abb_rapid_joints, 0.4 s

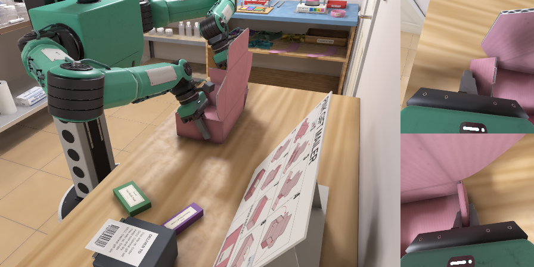R joints 97 36 -108 126 -122 76 -85, 524 -110 29, 46 1 -89, 2 -100 0, 10. L joints 94 52 -95 132 63 -84 85, 516 196 89, 47 2 -88, 4 -100 -1, 0. Torso joints 515. Base. Camera 858 -884 567, -36 76 -54, 91 41 -3
T_ROB_R: MoveAbsJ [97.0,36.2,-108.0,126.1,-121.7,76.1,-84.8], vmax, fine, tool0;
T_ROB_R: g_MoveTo 9.7;
T_ROB_L: MoveAbsJ [94.1,51.6,-94.6,132.2,62.8,-84.5,84.7], vmax, fine, tool0;
T_ROB_L: g_MoveTo 0.0;
Set_torso [514.7];
Set_base [0.0,0.0,0.0];

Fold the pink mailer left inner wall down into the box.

T_ROB_R: MoveAbsJ [97.3,36.2,-107.8,126.4,-122.1,76.2,-84.6], vmax, fine, tool0;
T_ROB_R: g_MoveTo 8.8;
T_ROB_L: MoveAbsJ [97.2,42.5,-93.1,129.6,67.1,-87.9,90.3], vmax, fine, tool0;
T_ROB_L: g_MoveTo 43.0;
Set_torso [510.6];
